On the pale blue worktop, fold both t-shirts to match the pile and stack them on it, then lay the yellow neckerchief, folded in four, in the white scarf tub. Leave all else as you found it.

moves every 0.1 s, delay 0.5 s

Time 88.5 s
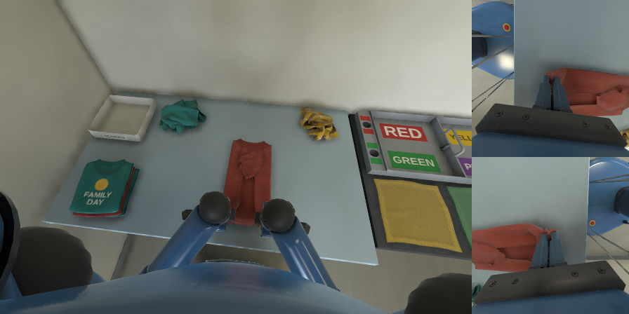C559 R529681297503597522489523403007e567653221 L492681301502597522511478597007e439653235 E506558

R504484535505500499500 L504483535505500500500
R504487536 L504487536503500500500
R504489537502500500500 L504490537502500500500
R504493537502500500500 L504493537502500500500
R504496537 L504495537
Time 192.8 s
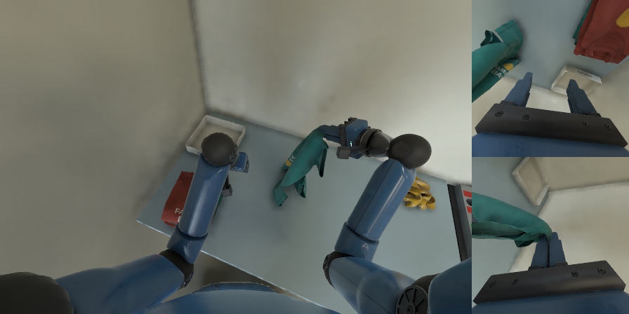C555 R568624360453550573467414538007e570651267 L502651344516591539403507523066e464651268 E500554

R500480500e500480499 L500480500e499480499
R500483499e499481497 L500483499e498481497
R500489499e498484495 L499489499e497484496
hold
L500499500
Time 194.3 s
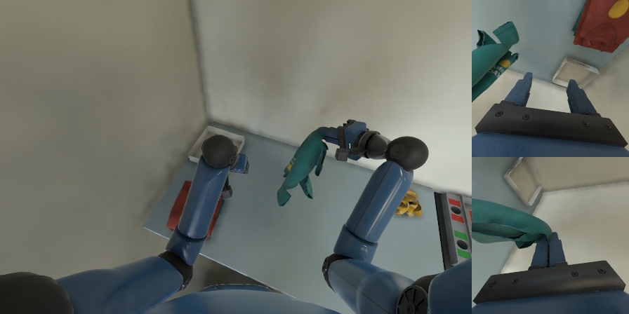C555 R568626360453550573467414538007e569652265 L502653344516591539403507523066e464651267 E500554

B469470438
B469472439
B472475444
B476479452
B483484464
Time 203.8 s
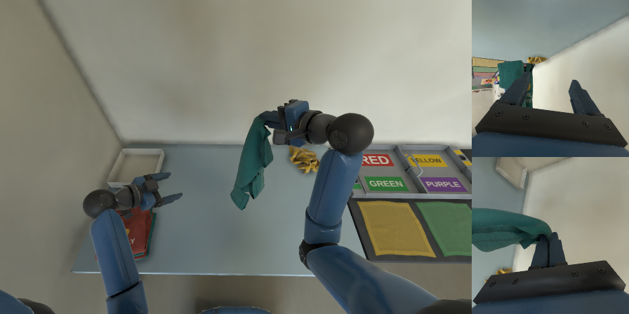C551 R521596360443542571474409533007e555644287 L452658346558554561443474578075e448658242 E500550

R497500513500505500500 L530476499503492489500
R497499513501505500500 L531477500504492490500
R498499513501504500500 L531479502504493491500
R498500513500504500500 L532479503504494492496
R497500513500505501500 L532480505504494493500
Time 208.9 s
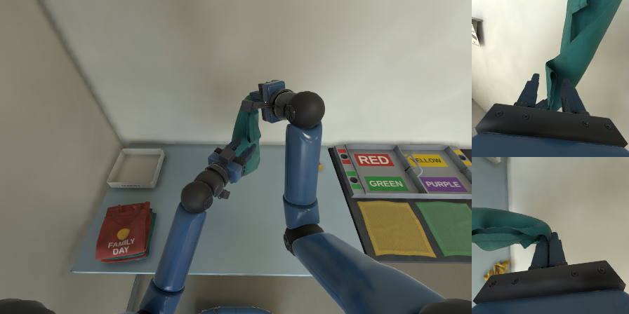C551 R516596383464543583483410539007e546639294 L512622362557509582418500557042e453657250 E500550

L506499506500501500500
L503500503
hold
hold
L500499499500500500486
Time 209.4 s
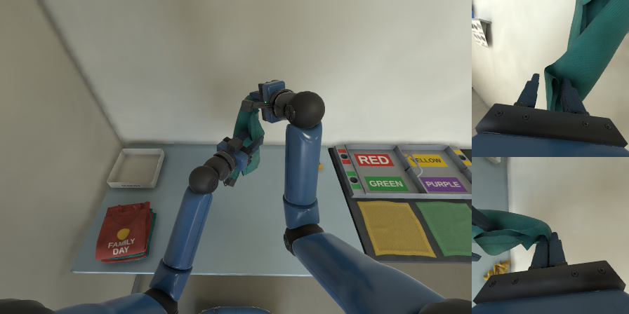C551 R516596383464543583483410539007e546639294 L518622370561509579421500561042e456656258 E500550

hold
hold
hold
hold
hold
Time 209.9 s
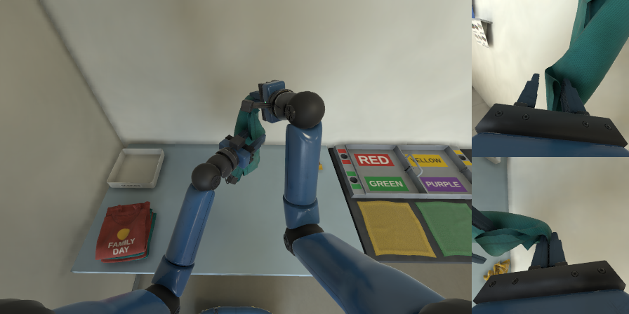C551 R516596383464543583483410539007e546639294 L520622371561509578421500562042e457655260 E500550

L500500500500500500486
hold
hold
hold
L500499499500500500493
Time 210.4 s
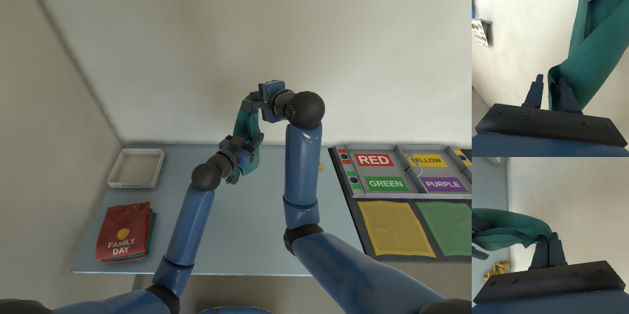C551 R516596383464543583483410539007e546639294 L520622371562509578421500562028e457655260 E500550

L500499499500500500493
hold
hold
hold
hold
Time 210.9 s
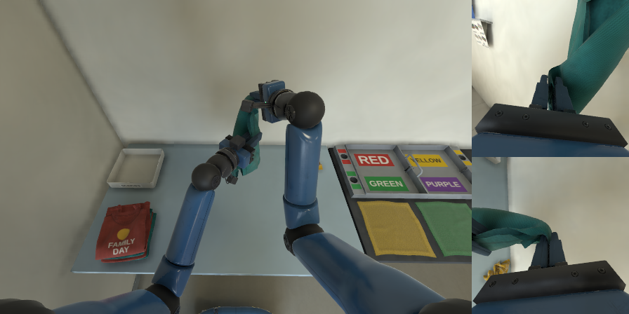C551 R516596383464543583483410539007e546639294 L520622371561509578421500562007e457655260 E500550

hold
hold
hold
hold
hold
hold
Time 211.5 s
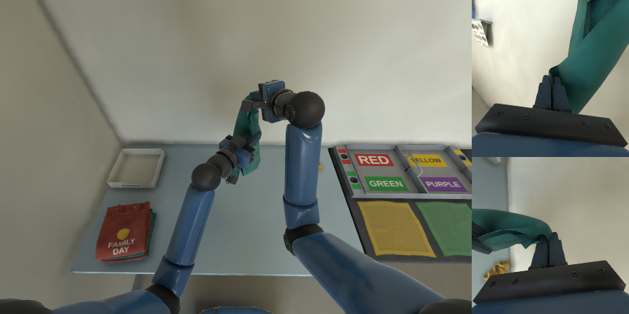C551 R516596383464543583483410539007e546639294 L520622371562509578421500562007e457655260 E500550

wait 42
R500500499500500500531
hold
hold
R500499500
hold
hold
hold
hold
R500500499500500500519
hold
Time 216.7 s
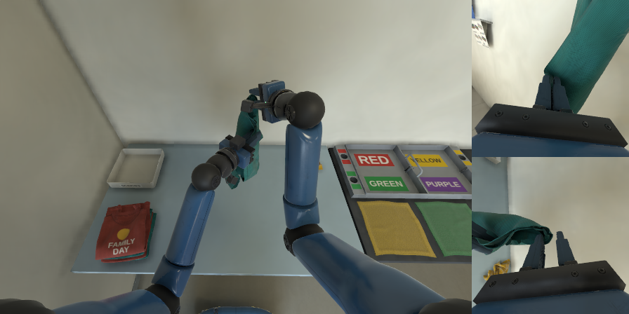C551 R516596383464543583483410539038e546639294 L520622371562509578421500562007e457655260 E500550

hold
R500499500
hold
hold
R501499497500500500509
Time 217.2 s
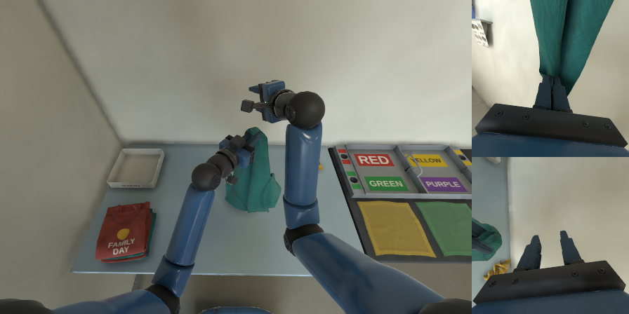C551 R516596383464543583483410539040e546639294 L520622371562509578421500562007e457655260 E500550

R503496492
R508496489501499499500 L499499500
R514499490503496497500 L497498500
R520503489505493495500 L495496500499500501500
R527506486506490493500 L494495500498500502500
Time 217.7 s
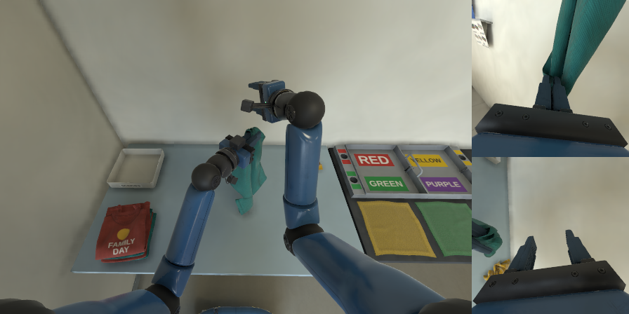C551 R516596383464543583483410539063e546639294 L520622371562509578421500562007e457655260 E500550

R531507485507488491500 L493494501497500502500
R530508485507488491500 L493494501497500502500
R526508486507488491500 L493493501498500502500
R520508487507488491500 L492493501498500502500
R515509489508489491500 L492493501497500502500
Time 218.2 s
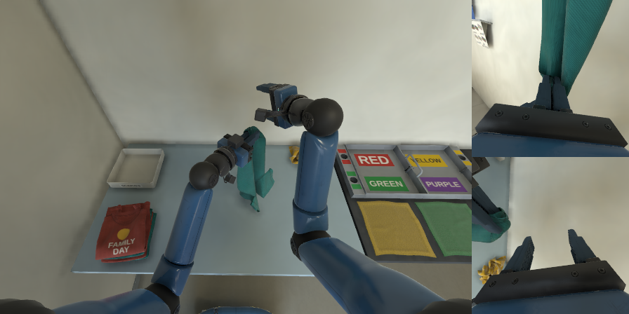C551 R526596377458540582472409531066e553643290 L518620371561511578421500562007e457655261 E500550

R512509492510490491500 L493493502497499502500
R510509493511491491500 L493492502497499502500
R509509493511491491500 L493492501497500502500
R509509493511491492500 L493493501497500502500
R508510493511490492500 L494492501498499502500
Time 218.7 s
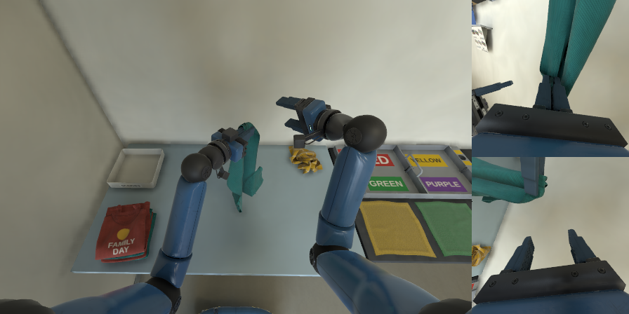C551 R538600370448537577454412511066e562646284 L514617372561517577421500562007e457654264 E500550

R508511494511490492500 L493492501498499503500
R508511494511491492500 L493492501497499503500
R507511493511491491500 L494491502497499502500
R506512493511491491500 L494491502497500502500
R506512494511491492500 L494491501497500502500
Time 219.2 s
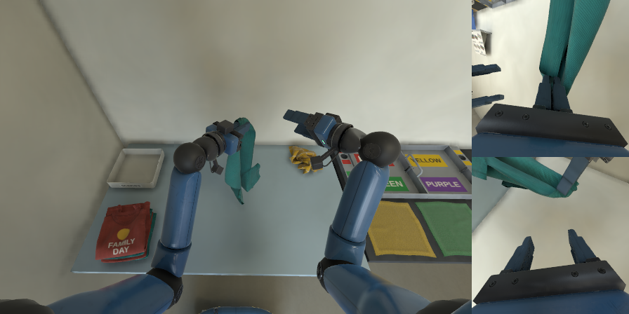C551 R544606365439530573439423481066e566651274 L510613373559524577421500561007e458652270 E500550

R505513495511491492500 L494492501497499502500
R505513495511491491500 L493491501497499502500
R504513494511490491500 L493491501497499502500
R504514494511490492500 L494490502497499502500
R504514495511491492500 L495491502497500503500
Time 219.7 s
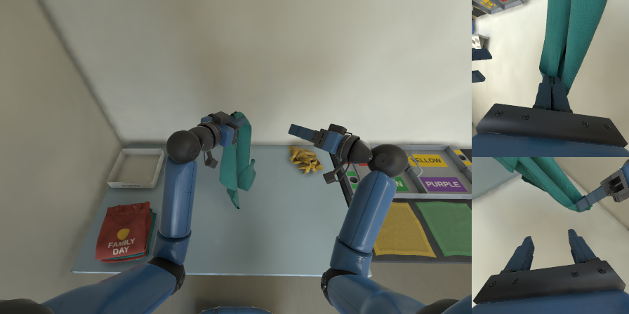C551 R547612362431526568434438457066e567652269 L507609374557531576420500560007e459650276 E500550

R503515496511491492500 L495490501497500503500
R502515496511491491500 L494490501497499502500
R502515496511491491500 L494490501497499502500
R501516497511490492500 L494490501497499502500
R501515498511491492500 L495490502497499502500
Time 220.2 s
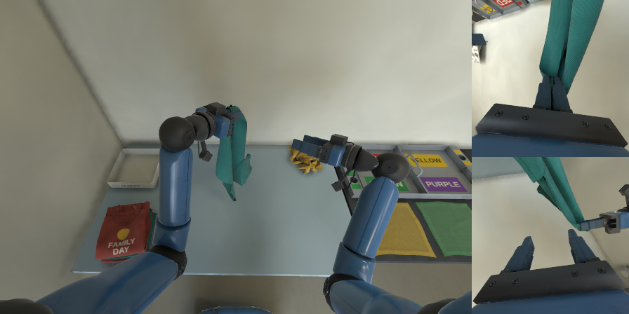C551 R550620359423523559437463432066e568653265 L503604375555538575419500559007e460645284 E500550

R501514498509492493500 L496491502498500502500
R500511498507494494500 L497492501498500502500
R500508499505496496500 L498494500
R500505499503497497500 L499496500
R500502499 L499499499
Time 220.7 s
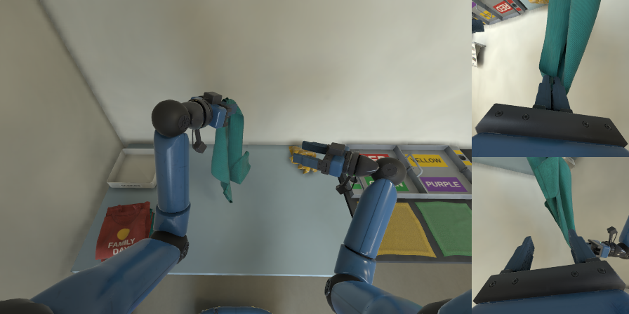C551 R551629357417524550447489416066e569653265 L500598375552544573418500558007e460640292 E500550

hold
hold
hold
hold
hold
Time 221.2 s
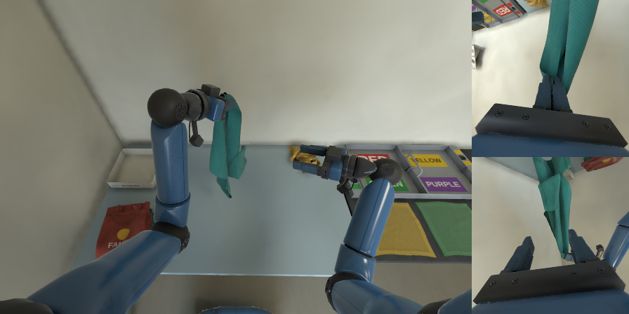C551 R551633357415526545453500412066e569653266 L499596376551547572418500558007e461638295 E500550

hold
hold
hold
hold
hold
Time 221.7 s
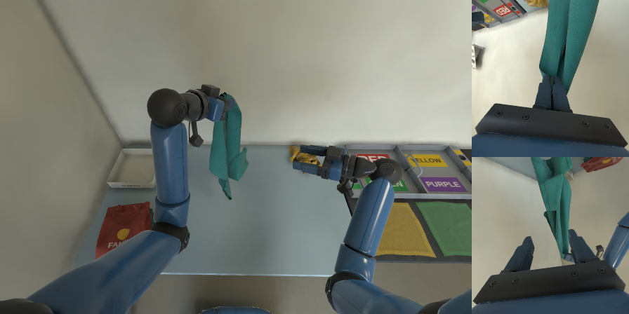C551 R551633357415526545453500412066e570653266 L499596376551547572418500558007e461638295 E500550

hold
hold
hold
hold
R500502499 L499499499502502503500
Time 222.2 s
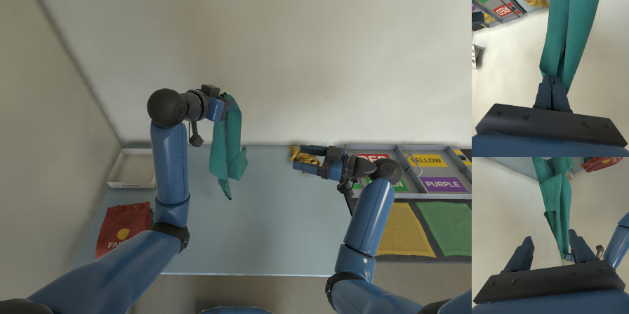C551 R551633357415526545453500412066e570653266 L499596376551547572418500558007e461638295 E500550

R500505498 L499498499504504506500
R500508498501500501500 L498498499505506508500
R500510498 L498498498507507510500
R500510497 L497498498508507511500
R500510497 L497499498507508512500
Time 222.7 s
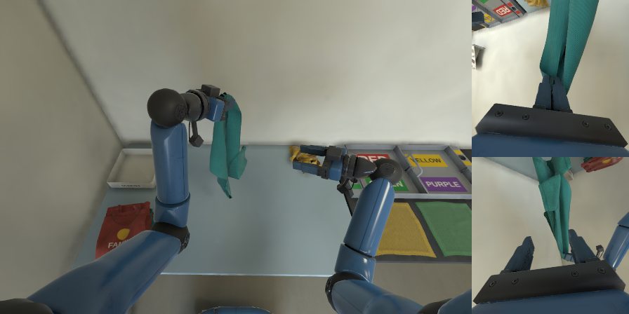C551 R551634357415526545453500412066e569653266 L499596376551547572419498559007e460638295 E500550

R500510497 L498498498507508512500
R500511497 L498498498508508511500
R500511498500500501500 L497498498508508511500
R500510498 L497498498507508511500
R500510497 L498498498507507512500
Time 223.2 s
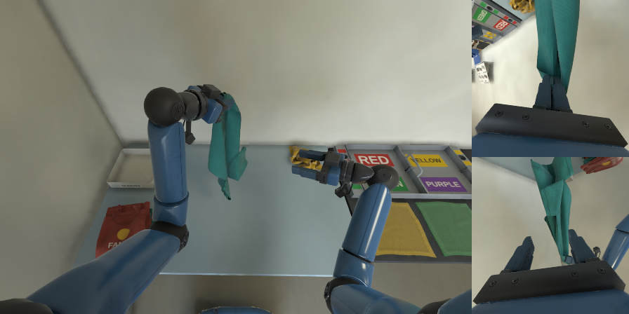C551 R551638356415525546453500412066e568654263 L498595375551547572428478566007e460638295 E500550

R499510497 L498499498507507512500
R500510497501500500500 L498499498508508511500
R500510497 L497498498508508511500
R500510497500500501500 L497498498507508511500
R499510497 L497498498507508511500
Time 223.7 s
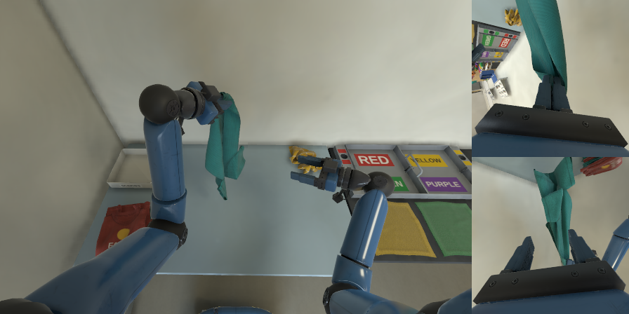C551 R551644354414524546453500412066e567655260 L496594374552549570447454571007e459637297 E500550

R500511497 L498499498507508511500
R500511498 L498498498508508512500
R500510498 L497498498508507512500
R500510497501500501500 L497498498507507511500
R500510497 L497498498507508511500
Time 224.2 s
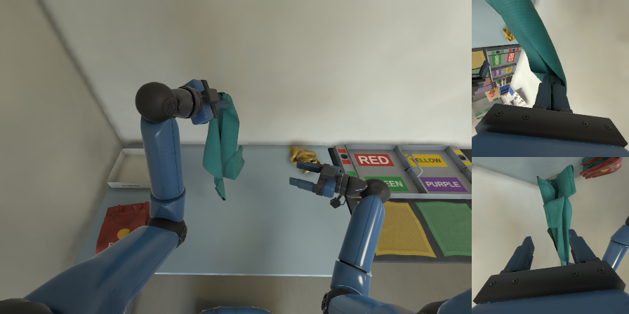C551 R551651353414523546453500412066e566656257 L495594373551550570472433569007e459636298 E500550

R500510497 L497498498508508511500
R500511497 L498498498508508511500
R500511497 L498499498507508512500
R500510497 L497499498507508512500
R500510498 L498498498507507511500
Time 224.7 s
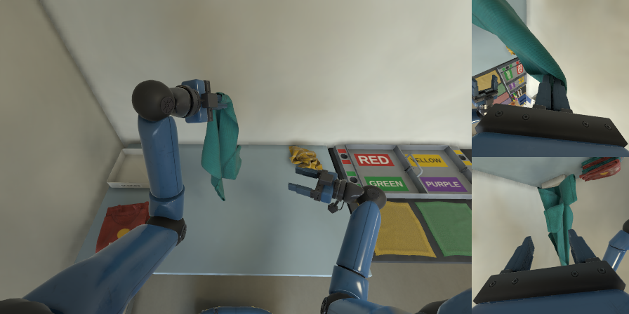C551 R551657352414522546453500412066e565656255 L493593372550552569498420561007e458635299 E500550

R500509498500500501500 L498498498507507510500
R500508498 L498499498506506508500
R500506498 L498499499504504506500
R500504498 L499499499503503505500
hold
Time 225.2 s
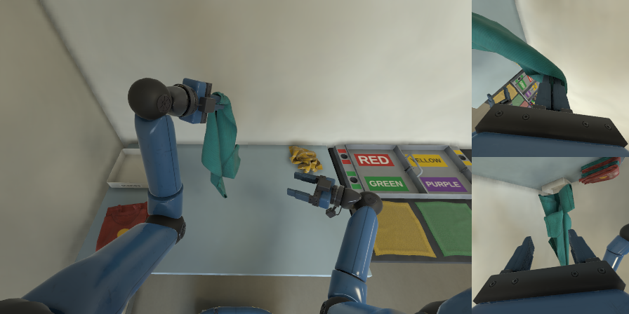C551 R551663350414522546453500412066e564657253 L492592371549553569525415547007e458635299 E500550

hold
hold
hold
hold
hold
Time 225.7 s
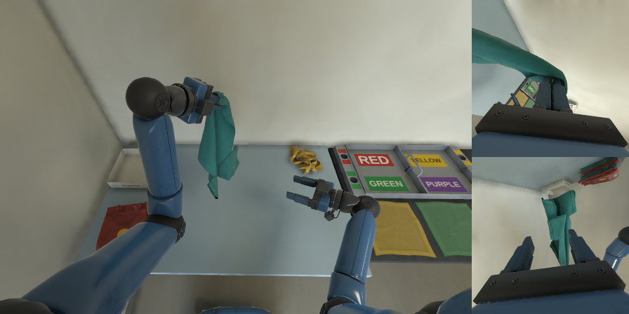C551 R551666349414521546453500412066e564657252 L491592371549553569537416538007e458634300 E500550

hold
hold
hold
R500500500
hold
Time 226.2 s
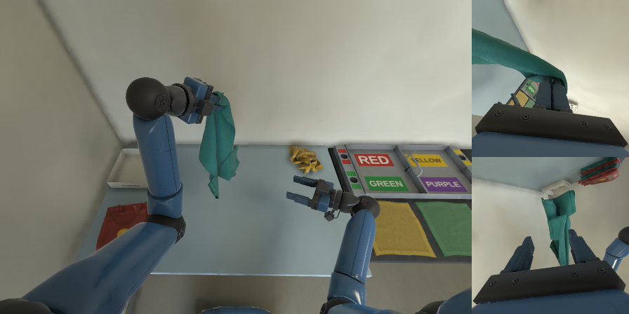C551 R551666349414521546453500412066e564657252 L491592371549553569537416539007e458634300 E500550

hold
hold
hold
hold
hold
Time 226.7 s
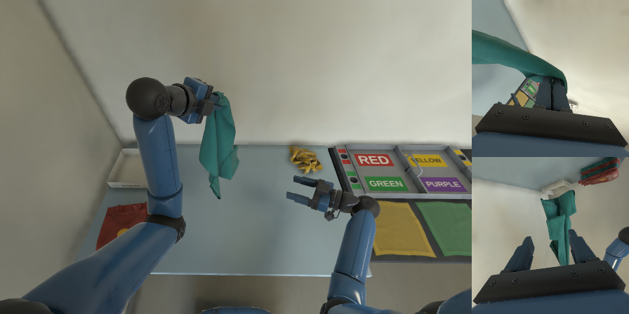C551 R551666349414521546453500412066e564657252 L491592371549553569537416539007e458634300 E500550

hold
hold
R498500498501499502500 L502498497501503500500
R495500496502497505500 L505496494501507500500
R492500495502495508500 L507494491500510499500
R491500494503494509497 L509492489500511499500
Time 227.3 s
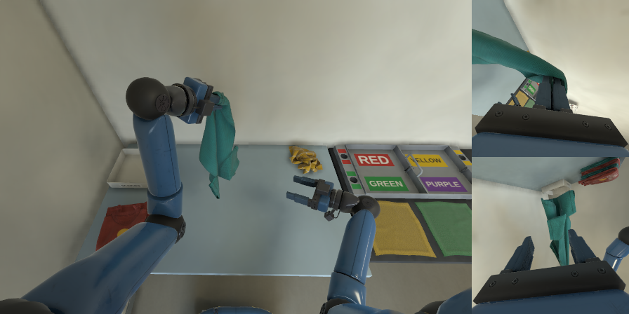C551 R551666349414521546453500412066e564657252 L491592371549553569537416539007e458634300 E500550

R491500493503494510500 L509491488501512499500
R491500492503494510500 L509491487501513498500
R490500492503494510500 L510492487501513498500
R490500493502494510500 L509492487501512499500
R491500493502493509500 L509492488501512499500
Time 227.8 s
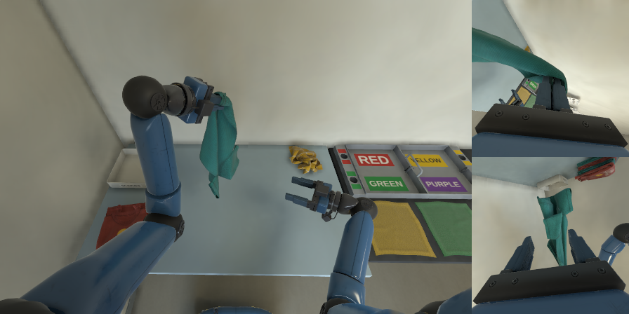C551 R549666348411514543457499410066e564657253 L493591369555552565540415534007e457634301 E500550

R492501493503494509497 L509491488501512499500
R491501493503494510500 L509492487500512499500
R491500492503493510500 L509492487500513499500
R492500492503494510500 L509492487501513499500
R492501493503494510500 L508492487501512498500
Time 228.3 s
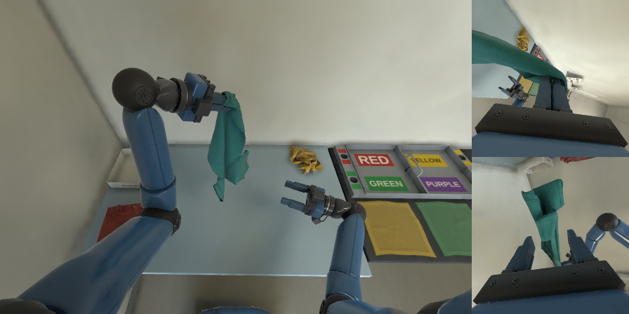C551 R544666344405494532468496405063e564656255 L498586362570550551545414523007e455631303 E500550

R491501493503493509500 L508492487501512498500
R492500493503494509497 L508491488501512499500
R493500493502494509500 L508492489500511499500
R494500494502495507500 L507494490500510499500
R495500495502496505500 L505495492501507499500
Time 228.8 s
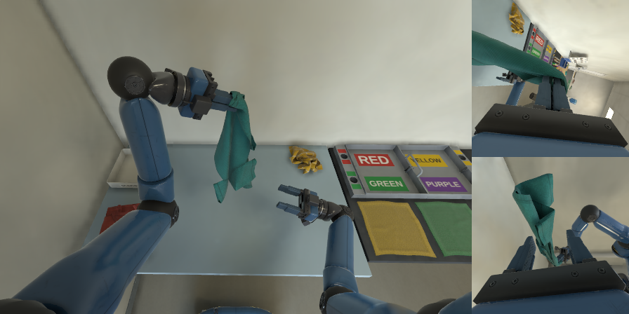C551 R539667340406472519482497402060e565655260 L504582354582548532547413510007e454628307 E500550

R497500497501498504500 L503496494501505499500
R499500498500499502500 L501498496500503500500
hold
hold
hold
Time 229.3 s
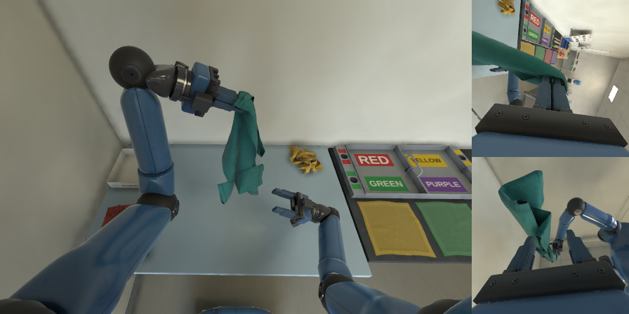C551 R535667336410458508492499400059e565654265 L508578348587546516546411500007e454625309 E500550

hold
hold
hold
hold
hold
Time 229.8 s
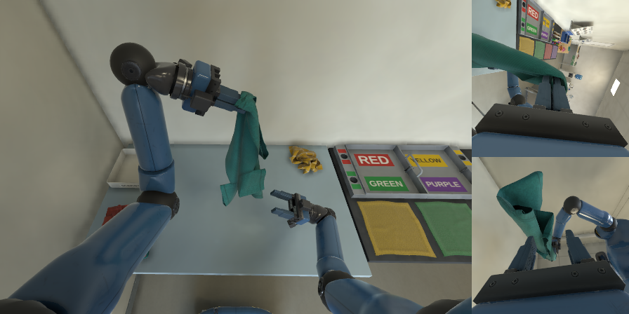C551 R534667336411455505494500400057e565653267 L509577347588546512546411497007e454624310 E500550

R494498502500498501500
R488497504500497502497
R483495506500496502500
R479493507500494503500
R477492506500493503500
